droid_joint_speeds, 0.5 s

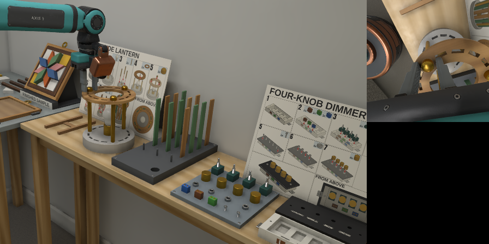R joints 14 0 96 0 84 94, 639 -146 198, 0 0 -100, 95 -31 0, 30. Camera -410 -1043 619, 83 42 -36, 47 -88 7

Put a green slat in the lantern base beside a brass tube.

[0.02, -0.01, -0.18, 0.02, 0.13, -0.86, 0.73]
